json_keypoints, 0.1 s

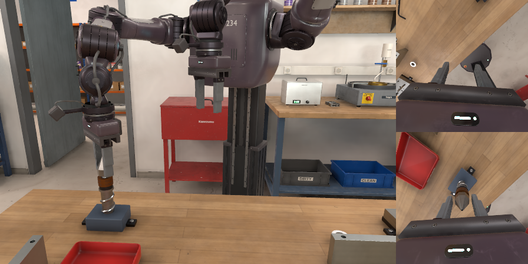R 582 -85 151, 0 0 -100, -37 -93 0, 42. L 391 90 286, 0 0 -100, -39 -92 0, 57. Base. Camera 1011 429 419, -83 -49 -27, -51 86 0
{"right": {"points": [582.4, -85.4, 270.8, 594.0, -56.2, 150.8, 570.9, -114.2, 150.7]}, "left": {"points": [390.8, 90.0, 405.8, 375.5, 54.7, 285.7, 405.6, 126.0, 285.9]}, "base": [0.0, 0.0, 0.000]}

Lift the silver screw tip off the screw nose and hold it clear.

{"right": {"points": [582.4, -85.5, 270.0, 586.3, -75.1, 150.0, 578.0, -96.0, 150.0]}, "left": {"points": [390.9, 89.9, 405.7, 375.6, 54.6, 285.7, 405.7, 126.0, 285.8]}, "base": [0.0, -0.2, 0.000]}
